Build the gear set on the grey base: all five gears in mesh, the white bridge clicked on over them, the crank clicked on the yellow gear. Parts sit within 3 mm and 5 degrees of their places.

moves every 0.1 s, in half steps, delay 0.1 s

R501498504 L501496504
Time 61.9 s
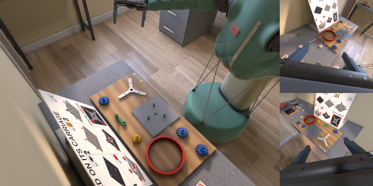C554 R485621430490561421401488504110e501670568 L590627276423557527533500594110e750586307

Re501488508
R501498502e502464527
Re504446541
Re506444540 L503496501
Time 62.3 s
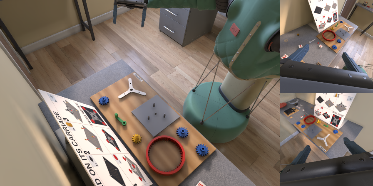C554 R485621430490561421401488504110e502666571 L589627276423557527533500594110e750586307

Re507444536
R501496504e508446531
Re508446531
Re508448527
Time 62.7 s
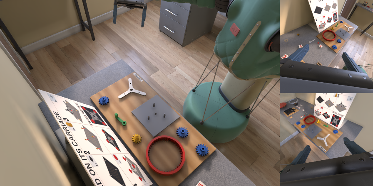C554 R485621430490561421401488504110e504654579 L590627276423557527533500594110e750586307

Re510446524
Re510448524
hold
hold
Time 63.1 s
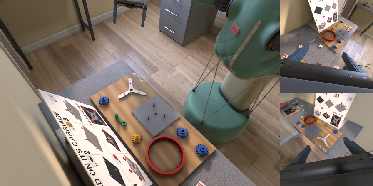C554 R485621430490561421401488504110e506642586 L590627276423557527533500594110e750586307

hold
hold
hold
R502498499500500500497
R503506484500502500500
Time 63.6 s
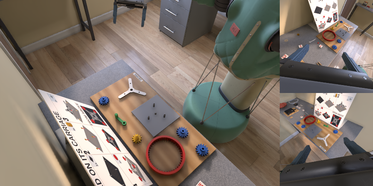C554 R485621430490561421401488504110e506641586 L590627276423557527533500594110e750586307

R505516463499504498492
R507530437499508498500
R508538420499510498494
R511540408497510499500e460514420
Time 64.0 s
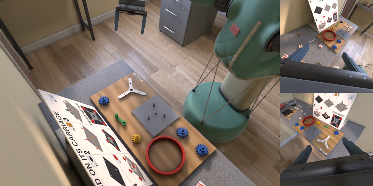C554 R486626420487561422401489508096e502643580 L590627276423557527533500594110e750586307

R511540408497512497494e462514413
R511542408499512496500e463518411
R510544407499512498494e465522408
R508544407499510498500e469524403
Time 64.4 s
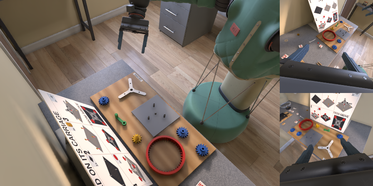C554 R488635400482561422402492516084e495646563 L590627276423557527533500594110e750586307

R510542407499510496494e473526402
R511540408497512497500e478522402
R511542408497512499494e481526401
R510540407499512498500
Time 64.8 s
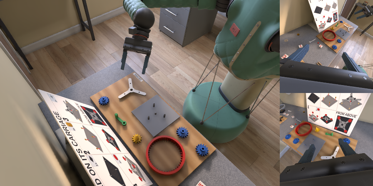C554 R490645380478560423403494524072e489650543 L590627276423557527533500594110e750586307

R510542407499512496494
R510542411499512496500
R511544408499510498494
R509540409497510499500e502524401 L501496504
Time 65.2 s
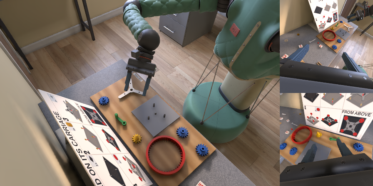C554 R492655359473561426405497532060e487656522 L590627276423557527533500594110e750586307

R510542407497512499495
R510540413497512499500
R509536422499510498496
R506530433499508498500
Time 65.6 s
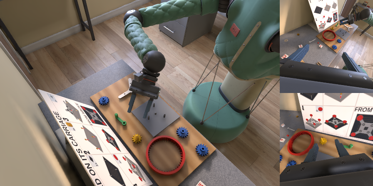C554 R493664340468561427408498539051e488661502 L590627276423557527533500594110e750586307

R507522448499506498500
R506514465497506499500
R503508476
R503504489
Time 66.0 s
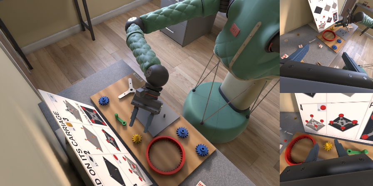C554 R495669329465561429410500543051e491665490 L590627276423557527533500594110e750586307

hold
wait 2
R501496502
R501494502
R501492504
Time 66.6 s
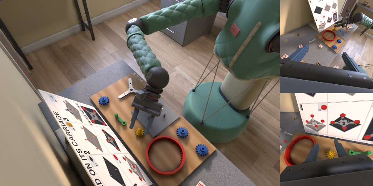C554 R495670328465561428410500544051e491666488 L590627276423557527533500594110e750586307

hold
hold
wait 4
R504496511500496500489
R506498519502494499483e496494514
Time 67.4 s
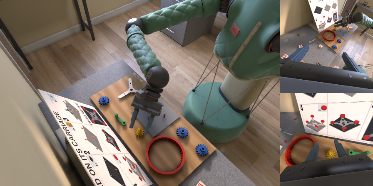C554 R495669328465561428410500544051e491665488 L590627276423557527533500594110e750586307

R505506522501492497500
R505516517
R504524511500496500500
R502526506
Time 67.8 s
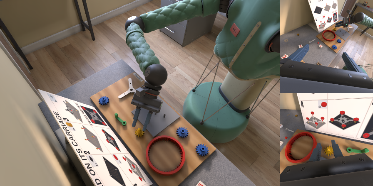C554 R495671332469561427408500539034e490665493 L590627276423557527533500594110e750586307

R501528502
R503528501
R503522501
R501516502
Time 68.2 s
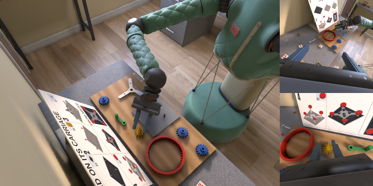C554 R496677332470561427408500539034e491669494 L590627276423557527533500594110e750586307

R501508502
hold
hold
R501496502500500500466
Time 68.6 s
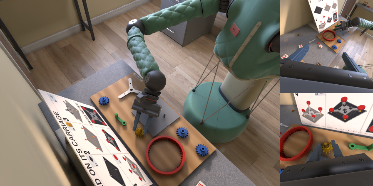C554 R496680332470561427408500539034e492671494 L590627276423557527533500594110e750586307

hold
hold
hold
hold
hold
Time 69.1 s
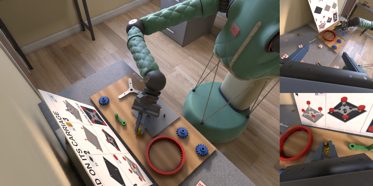C554 R496680332470562427408500538017e492671494 L590627276423557527533500594110e750586307

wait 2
R501478504
R503458503
R507436510500502500500e493464490
R517426522500506500500e491460492
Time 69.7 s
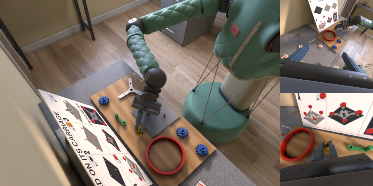C554 R496675332470562427408500539017e491669494 L590627276423557527533500594110e750586307

R533442544500514500500e494478506
R547468563500518500500e497496516
R550488566500518500500e499504517
R550498564500516500500
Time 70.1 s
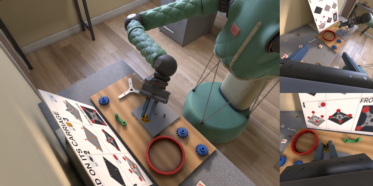C554 R503665342462561431412500548017e489664496 L590627276423557527533500594110e750586307

R541506550
R536508541502504499500
R525506532
R517504522500502500500
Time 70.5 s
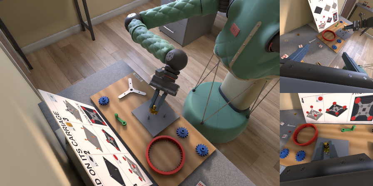C554 R511667352458562433415500553017e489666501 L590627276423557527533500594110e750586307

R510502512
hold
hold
hold
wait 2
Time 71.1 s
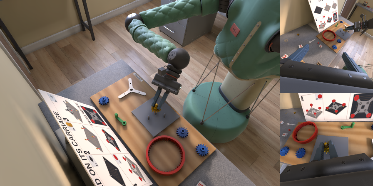C554 R513667353458562433415500553017e489667502 L590627276423557527533500594110e750586307

hold
R501512504
R501528504
R501534504
R501530504
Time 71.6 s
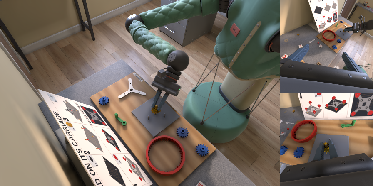C554 R513672354458562433415500553017e490669503 L590627276423557527533500594110e750586307

R501524504
R501518504e503510501
R501514502e502506499
R501512502e502506499
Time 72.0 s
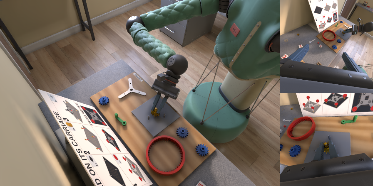C554 R513677354458562433415500553017e491672504 L590627276423557527533500594110e750586307

R501508502
hold
hold
hold
R501496502500500500510
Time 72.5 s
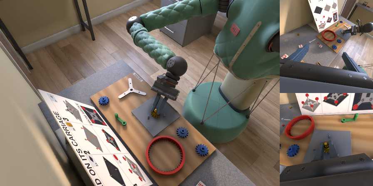C554 R513679354458562433415500553017e491673505 L590627276423557527533500594110e750586307

hold
hold
hold
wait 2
R503478503
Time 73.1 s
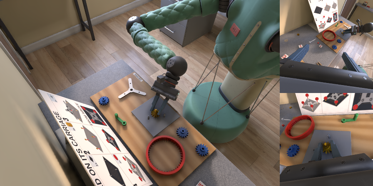C554 R513679354458562434415500553027e491673505 L590627276423557527533500594110e750586307

R504460501500498500505
R522446489500492500500
R540448475500486500515
R563466459500478500500
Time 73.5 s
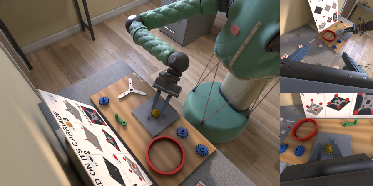C554 R516671352461562432413500550041e490669503 L590627276423557527533500594110e750586307

R578488448500472500507e503490444
R580502448500472500500
R572502454500474500504
R560500464499478498500
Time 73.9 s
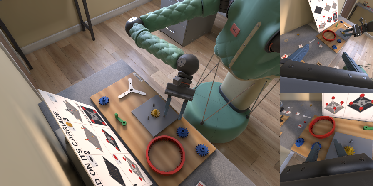C554 R531669341474562426406500533053e491667492 L590627276423557527533500594110e750586307

R548500472499482498500
R536498480500486500500
R525498488500492500500
R513498494500496500500
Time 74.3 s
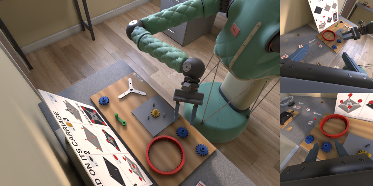C554 R540669336483563424402500522053e492667485 L590627276423557527533500594110e750586307

R504498499500498500503
hold
hold
hold
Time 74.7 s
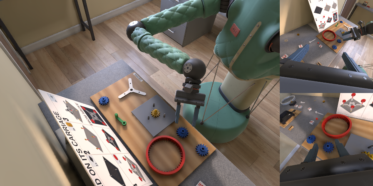C554 R541670335484563424402500520056e492667484 L590627276423557527533500594110e750586307

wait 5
R501508496500500500487
R498522488500500500479
R497534484e508518487
R498538488e508520491
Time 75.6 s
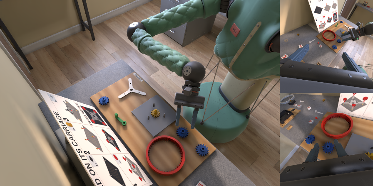C554 R541673333484563424402500520039e493669483 L590627276423557527533500594110e750586307

R501534496
R502526499
R501510502
hold
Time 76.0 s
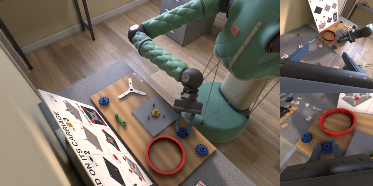C554 R541680331484563424402500520035e494673483 L590627276423557527533500594110e750586307

hold
R501496502500500500465
hold
hold
hold
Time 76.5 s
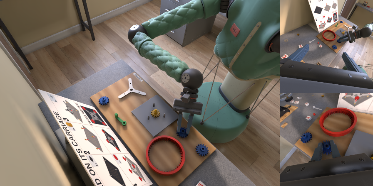C554 R541680331484563424402500520017e494673483 L590627276423557527533500594110e750586307

hold
hold
R501480504
R501458504
R495436510500504500500
